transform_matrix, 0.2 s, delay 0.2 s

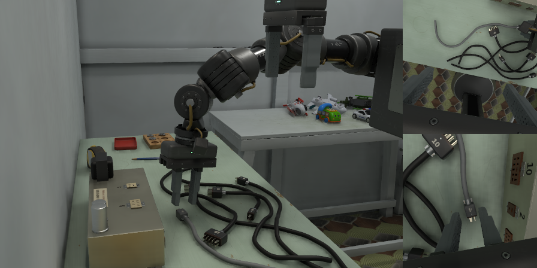R 699 -11 47, 12 8 -99, 97 22 13, 29. L 575 180 330, 0 0 -100, 0 -100 0, 110. Camera 861 731 402, -25 -93 -27, -97 26 1
right matrix: -0.225 0.967 0.120 0.699 0.973 0.217 0.081 -0.011 0.052 0.135 -0.990 0.047; gripper: 0.029
left matrix: 1.000 -0.001 -0.001 0.575 -0.001 -1.000 0.000 0.180 -0.001 0.000 -1.000 0.330; gripper: 0.110

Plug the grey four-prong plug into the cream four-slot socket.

right matrix: -0.225 0.967 0.120 0.701 0.973 0.216 0.080 -0.009 0.052 0.135 -0.990 0.019
